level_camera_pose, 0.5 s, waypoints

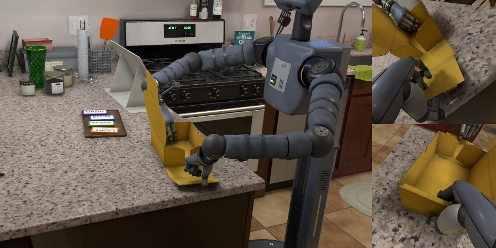R -12 711 1745, 31 94 14, 27 5 -96, 5, tips 18 37 123, 21 56 124, 4 57 124, -12 57 121, -29 56 109. L 89 717 1375, -4 99 11, 30 11 -95, 26, tips 16 -19 106, 16 -77 107, 7 -44 74, -10 -40 66, -21 -39 59. Base. Camera 735, 2 35 94, 100 -6 0
R497678686531594514527505404005t500500500i500500500m500500500r500500500l500500500 L522679594496599511530511405026t500500500i500500500m500500500r500500500l500500500 B500500500

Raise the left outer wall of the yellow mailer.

R498682687534593515526505404000t498514495i500494498m500499500r501499499l501500500 L519677601494598517530518406028t500502500m500500499
